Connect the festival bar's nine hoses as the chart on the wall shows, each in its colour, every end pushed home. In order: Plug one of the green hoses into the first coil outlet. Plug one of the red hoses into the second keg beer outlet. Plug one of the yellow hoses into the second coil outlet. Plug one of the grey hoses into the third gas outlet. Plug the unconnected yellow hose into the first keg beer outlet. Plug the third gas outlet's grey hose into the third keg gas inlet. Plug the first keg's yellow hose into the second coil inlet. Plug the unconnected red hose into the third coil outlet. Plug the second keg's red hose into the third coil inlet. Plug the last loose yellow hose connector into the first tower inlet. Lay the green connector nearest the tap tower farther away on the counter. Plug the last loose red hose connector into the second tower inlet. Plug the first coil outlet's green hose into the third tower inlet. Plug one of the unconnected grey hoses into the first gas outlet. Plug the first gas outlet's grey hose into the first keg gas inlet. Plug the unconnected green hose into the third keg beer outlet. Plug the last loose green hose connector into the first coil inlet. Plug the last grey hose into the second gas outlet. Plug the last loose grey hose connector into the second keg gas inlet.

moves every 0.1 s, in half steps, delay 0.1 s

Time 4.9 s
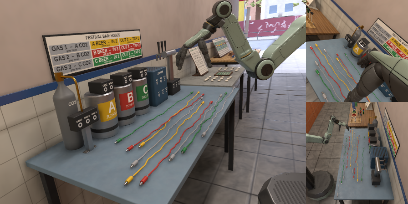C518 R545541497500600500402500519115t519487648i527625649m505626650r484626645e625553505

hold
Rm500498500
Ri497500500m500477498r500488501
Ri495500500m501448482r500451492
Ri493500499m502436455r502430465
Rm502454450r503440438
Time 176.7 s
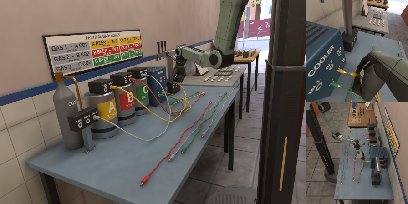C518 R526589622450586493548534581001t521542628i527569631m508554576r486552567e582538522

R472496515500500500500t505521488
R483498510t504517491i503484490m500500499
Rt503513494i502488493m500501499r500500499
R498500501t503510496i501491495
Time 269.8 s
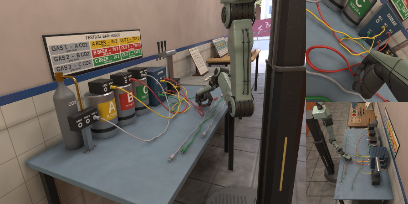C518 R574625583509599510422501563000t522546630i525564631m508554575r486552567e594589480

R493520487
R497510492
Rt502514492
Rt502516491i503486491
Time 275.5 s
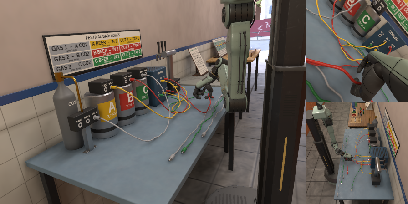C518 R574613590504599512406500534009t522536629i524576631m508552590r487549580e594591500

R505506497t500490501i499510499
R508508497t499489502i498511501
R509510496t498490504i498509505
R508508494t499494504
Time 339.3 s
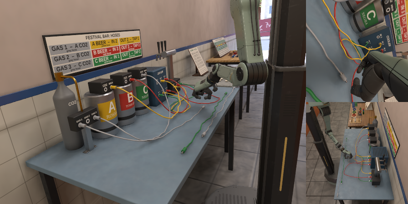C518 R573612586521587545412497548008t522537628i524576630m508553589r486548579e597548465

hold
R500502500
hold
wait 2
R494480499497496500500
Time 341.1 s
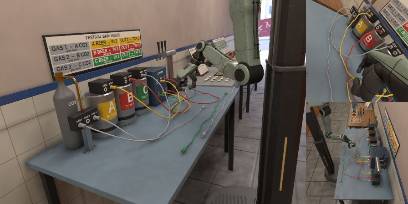C518 R542586557506599512401507491008t522537628i524576630m508553589r486548579e602552483

R423468405478476511500
R423472405482478513500
R421474404485480513500
R421474404486480515500
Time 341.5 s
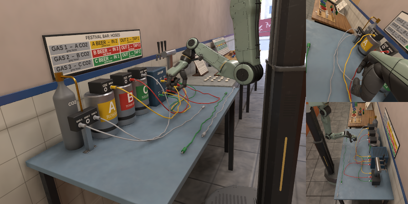C518 R525579535499600499404499472008t522537628i524576630m508553589r486548579e604553487

R421476404487482517500
R419478403490482517500
R417480404494482519500
R415484406495484521500
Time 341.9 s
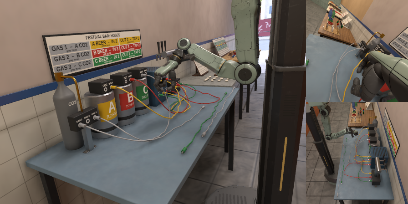C518 R507574514491599492410488459008t522537628i524576630m508553589r486548579e604553492

R414486407495484521500
R412488408498484521500
R409490410502484523500
R407496414505486524500
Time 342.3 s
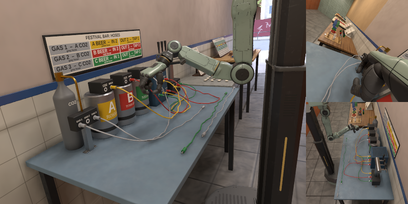C518 R488570493479597489418476448008t522537628i524576630m508553589r486548579e599554498

R405500415506486525500
R401502420509484526500
R398506426510484525500
R395514432513484525500
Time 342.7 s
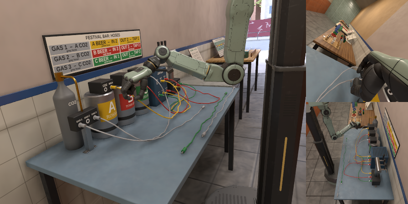C518 R467570475464593491429467438008t522537628i524576630m508553589r486548579e587554499

R392520442515484524500
R391526455516484523500
R392534466516484523500
R403538481513486518500
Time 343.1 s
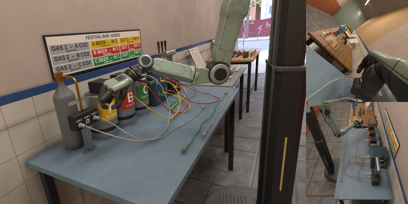C518 R443574463451587497443465426008t522537628i524576630m508553589r486548579e569551497

R421536493509488513500
R441532500504494509500
R459526505502498506500
R476518505
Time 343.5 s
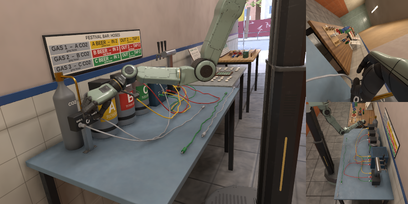C518 R424582460443582498453466419008t522537628i524576630m508553589r486548579e554545496

R488510504
R495506503
hold
hold
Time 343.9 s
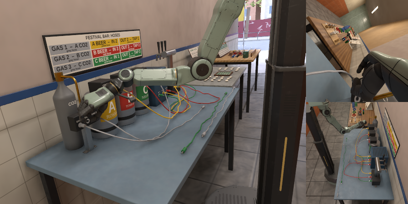C518 R421584461442581498454465418008t522537628i524576630m508553589r486548579e550544496

R500500500
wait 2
R493512500
R486522500
R486524498
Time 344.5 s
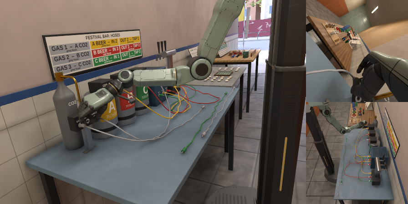C518 R420586461442581498454465418008t522537628i524576630m508553589r486548579e550544496

R494522495
R498518494
R499510496
hold
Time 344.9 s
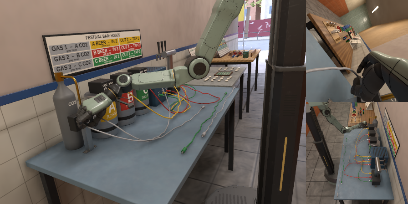C518 R418591460442581498454465418008t522537628i524576630m508553589r486548579e547542495

hold
hold
R502502499t500502500i500497500
R503502498t500504500i500495500
R503502498
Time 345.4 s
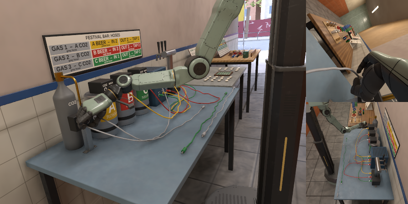C518 R418591459442581498454465418006t522538628i524575631m508553589r486548579e547542495

R503500498i500495500
R502500499t500502500i500495500
R498500501i500495500
Rt500503500i501495500
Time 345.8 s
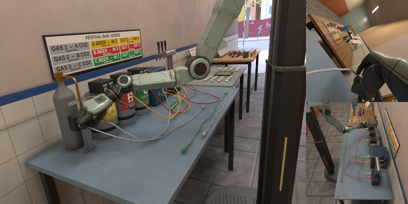C518 R419591459442581498454465418000t522542628i524568631m508553589r486548579e548543495

R497500502t500504500i500495500
R497498502t500504500i501495499
R493498505t500501500i501495499
R487496509t500503498i501497498
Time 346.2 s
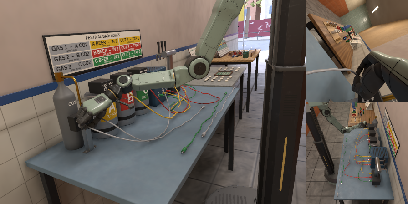C518 R419591459442581498454465418000t522543629i525565631m508553589r486548579e547542495

R481494511t500507497i501493496m500500497r500501498
R477494516t501512495i502489494m500500496r500500496
R475494520t501512495i502489494
R472494523m500500496r500500497
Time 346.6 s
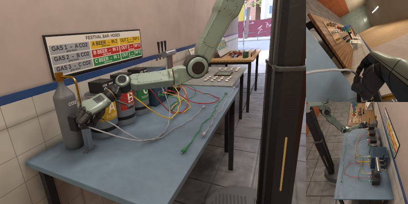C518 R417591460442582498454466418000t524544628i527563630m508553586r486549576e545541495

R468494520501502502500m500500496r500500497
R470494519m500500496r500500497
Rm500500496r500501497
Rm500500496r500501497
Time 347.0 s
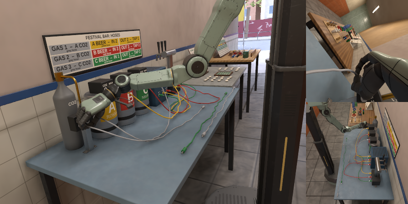C518 R417591460442582499454466418000t524545627i528564629m508553581r486549573e544541495

Rr500501497
Rm500500497
R480494514t499507498i498493497m500500501r500500501
R489494508t498499501i497503500m500500507r500499506
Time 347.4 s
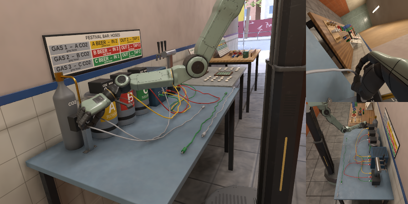C518 R417591460442581499454466418000t524545627i528564629m508553577r486550570e544541495

R496496505t498493501i497510501m500498510r500499507
R501496502t499492501i498512501m500499509r500499507
R506498498t499493501i498510501m500500506r500500505
R508496494t500497501i499505501
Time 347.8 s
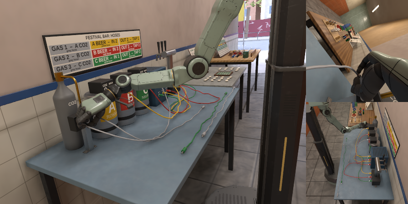C518 R417591461441581500453466418006t522538628i524574630m508551588r486548578e546542495

R509494491i500501500
R508492494t500501500i500498500
R510488500
R512484503i500499500
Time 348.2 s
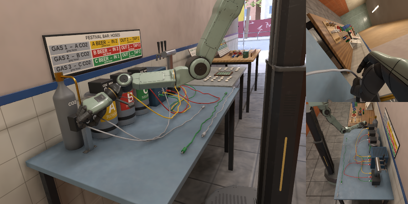C518 R419589459442581499454466418008t522537629i523576631m508552590r486549580e548543495

R522476504499500498500
R538466502496502498500
R560460504490506493500
R577458511485510489500
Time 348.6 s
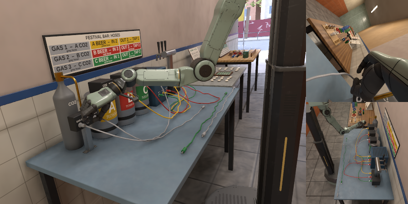C518 R426583460443582498452465420008t522537629i523576631m508552590r486549580e554546496

R593458524481512484500
R602464533476512480500
R603470542474512477500
R604478549475512476500
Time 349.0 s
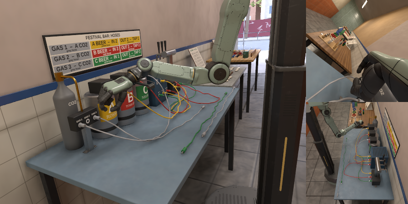C518 R447575465453587489441459430008t522537629i523576631m508552590r486549580e571551498

R602486553477512475500
R602490557479510473500
R603494562481510474500
R601498566484510474500
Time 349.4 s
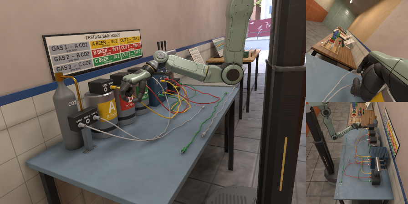C518 R470571477467592477428460443008t522537629i523576631m508552590r486549580e588554500

R600502568487510475500
R598506572489510474500
R597508574493510473500
R596512576497512475500
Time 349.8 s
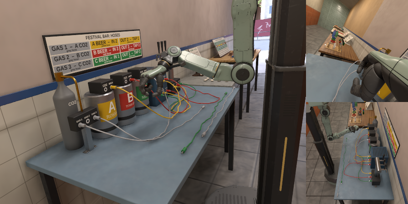C518 R493572492481594470418469453008t522537629i523576631m508552590r486549580e601554497

R593514579500512476500
R592516581503512476500
R591518583507512478500
R589522584509512479500
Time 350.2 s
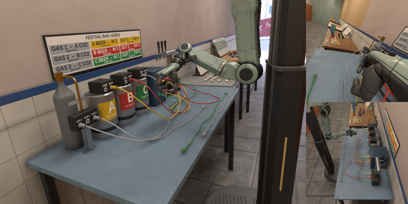C518 R514575509493595471409482462008t522537629i523576631m508552590r486549580e606553490

R586524583512514479500
R585524584516516481500
R584526587519518482500
R582528587521518485500
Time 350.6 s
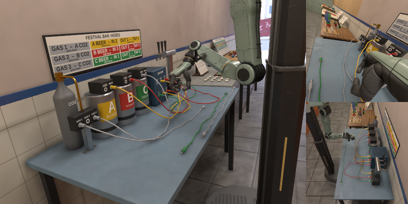C518 R533580528502598480404496472008t522537629i523576631m508552590r486549580e604552485

R577530587524520485500
R574532587528522487500
R570534585531524488500
R566536583533526491500
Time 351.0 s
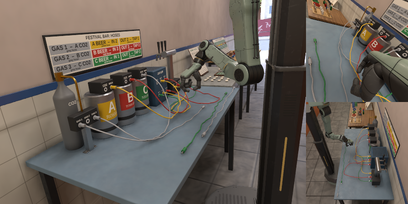C518 R550587548508600496401507489008t522537629i523576631m508552590r486549580e601552481

R563538581534528493500
R559538579535530494500
R552540576537530496500
R547542572538530498500
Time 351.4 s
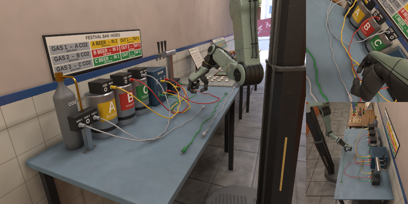C518 R563594566512598517401510513008t522537629i523576631m508552590r486549580e598551474

R539546565536532499500
R532546558536532502500
R524546547531528502500
R517544534526524501500
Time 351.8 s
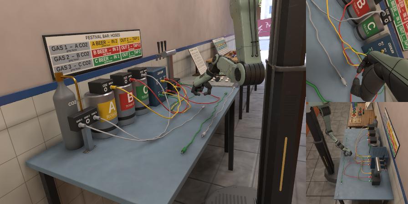C518 R572604581518591536407503538008t522537629i523576631m508552590r486549580e596549468

R509540523520518500500
R505532514513510501500
R502520506507504500500
hold
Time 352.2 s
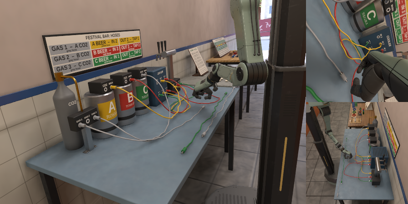C518 R574611585521587544412497548008t522537629i523576631m508552590r486549580e597548465

hold
hold
R500506500
R500510500
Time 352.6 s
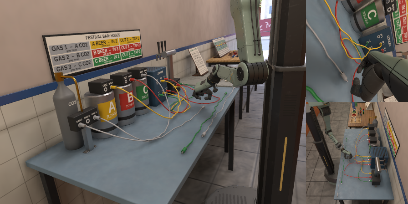C518 R574612586522587545412497548008t522537629i523576631m508552590r486549580e597548464

R498508501
hold
hold
hold
R498516497
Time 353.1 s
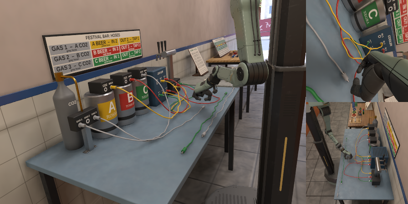C518 R573613586522587545412497548008t522537629i523576631m508552590r486549580e597548465

R495532493
R494542492
R493546493
R495542496
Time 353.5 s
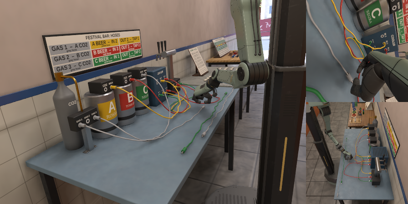C518 R573619585522587545412497548008t522537629i523576631m508552590r486549580e598548465

R498534497501498502500
R499524498
R499514498500500500500
R500508500
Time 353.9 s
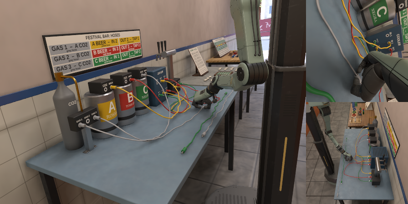C518 R572627584521587546412496548008t522537629i524576630m508552590r486549580e598549466

hold
hold
R499506498t501501500i501498500m500500499
Rt502509496i502491496m500500497r500500497
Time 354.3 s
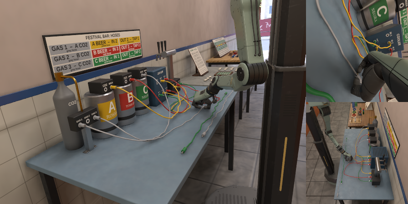C518 R572627584521586546412496548007t522537628i524576630m508552590r486549580e598549467

Rt502517492i503484492m500499496r500500496
R500504497t503520490i504481490m500500496
Ri503483492m500500496r500500497
Rt503519490i504482491m500500496r500500497
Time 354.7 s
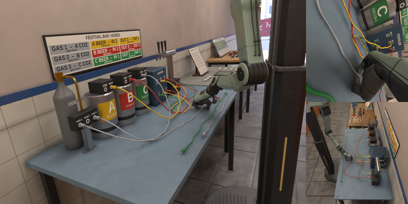C518 R572628584521587545412496548001t522541627i524571628m508552585r486549576e598549467

Rt503520490m500500496r500500497
Rt503520489i504481490m500500496r500501497
Rm500500496r500501497
hold
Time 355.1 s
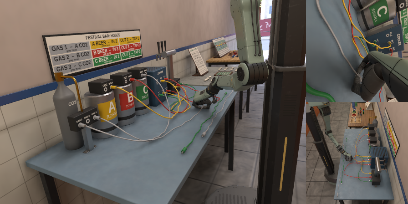C518 R572627584521587545412496548001t522542628i524571629m508552580r486549572e598549466

Rm500501497r500501497
hold
hold
R496486505502494499500m500501499r500501498
R491468511503486498500
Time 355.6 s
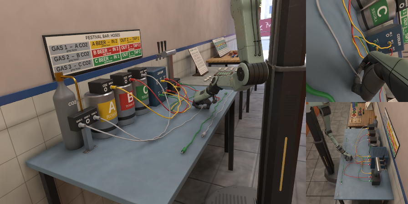C518 R572627584521587545412497547001t522542628i524571629m508553576r486551569e598549466

R482452520506474498500t503519489i504482490m500501499r500501499
R476444525509464499500t502515492i503486492
R467440523510456497500t502517491i503484491
R462438520510452497500t503520489i504482489
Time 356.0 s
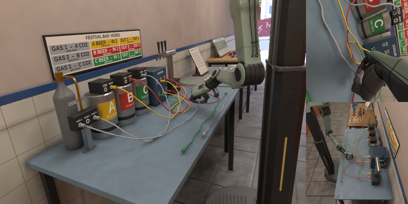C518 R567616588512583554404496527002t522542628i524571630m508554575r486552567e596549469

R459438512512450496500t503521488i504481488
R456438504513450498500t503522488i504479488
R452438495513450498500
R450438489515450497500
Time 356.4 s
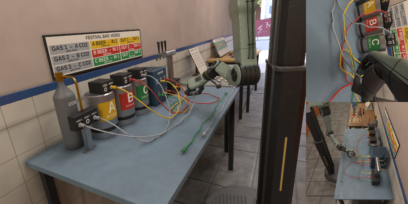C518 R557602590492577563401498489001t522542628i525571630m508554575r486552567e595551475

R446438480515450497500
R441438473515452497500
R440440464517454496500
R437440456517454496500
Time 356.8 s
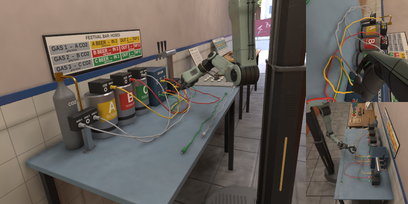C518 R544588586471570565411505455001t521542628i526571631m508554575r486552567e596552480

R434438446517456496500
R431438441517458496500
R428442433517460496500
R429444428515464494500
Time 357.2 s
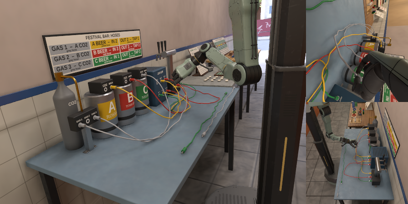C518 R528575574453563562430517431001t521542628i526571631m508554575r486552567e599552482

R431450424513470493500
R433456427513474493500
R437460429511478495500
R441464431508482494500
